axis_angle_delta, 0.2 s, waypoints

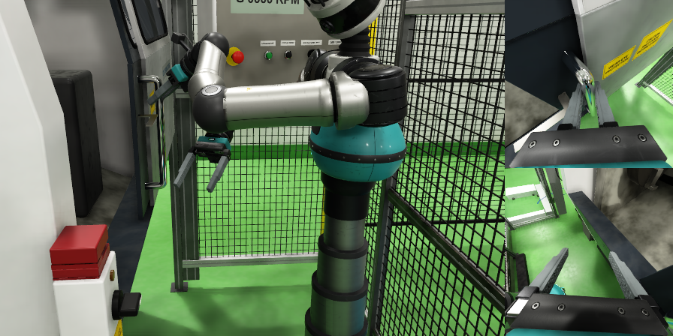R 353 -63 1012, 39 72 -57, 86 -50 -4, 80. L 452 -234 1187, 67 -43 -60, -54 -84 0, 20. Camera 317 971 1392, -9 -95 -31, -100 9 1

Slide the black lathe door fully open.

right position: 0.1 -0.3 0.0; rotation: 0.97 0.23 -0.03 0.2
left position: -0.1 -0.2 -0.1; rotation: 0.16 0.07 -0.98 0.6; gripper: 1.4
